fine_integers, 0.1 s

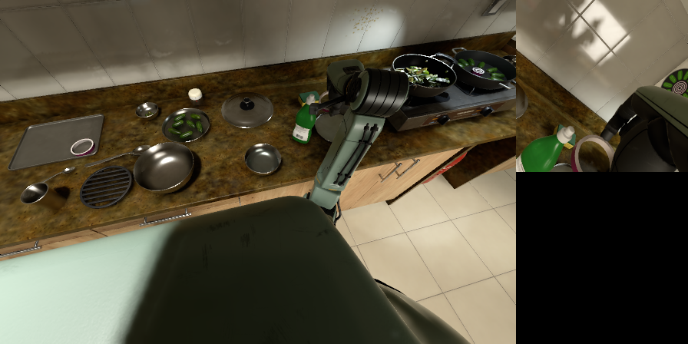R 373 494 1142, 24 32 -91, 20 91 37, 38, tips 19 16 149, 19 94 150, 8 53 80, -13 50 71. Base. Head 76 58. Camera 47 68 1526, 13 51 -85, 97 -24 0
37344,49425,114232,3531,28646,5309,3845,1932,1594,14860,1910,9415,14960,837,5282,7993,-1337,5005,7082,0,0,0,13280,10115

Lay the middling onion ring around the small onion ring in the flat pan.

37337,49394,114253,3530,28648,5319,2371,1954,2041,14895,1958,8930,14919,835,5283,7984,-1339,5015,7112,5955,21,63,13276,10108
